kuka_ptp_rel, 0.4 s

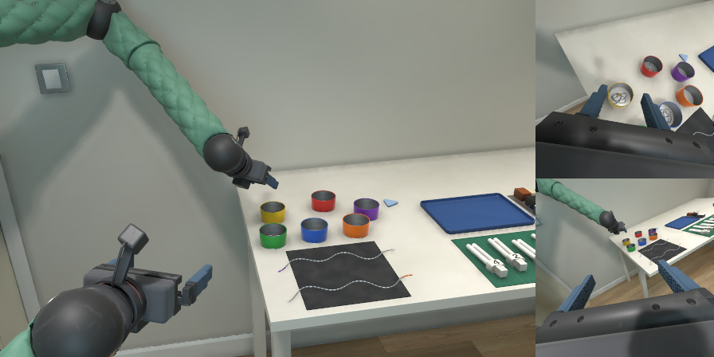R joints 5 26 -13 128 -102 62 -38, 604 -76 1060, 30 91 -27, 95 -32 -3, 110. L joints 87 58 -122 104 -151 77 123, 781 520 911, 46 60 -65, 79 -61 1, 60. Torso joints 814. Camera 712 -689 1467, 6 91 -41, 100 -8 -3

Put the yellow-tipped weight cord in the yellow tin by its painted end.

R: PTP_REL {A1 -0.23, A2 -0.07, A3 -0.10, A4 -0.31, A5 0.03, A6 -0.16, A7 -0.50}
L: PTP_REL {A1 2.49, A2 0.76, A3 0.02, A4 5.27, A5 0.94, A6 4.54, A7 0.22}
L: GRIP(89.8)
SET_torso({t1 4.1})
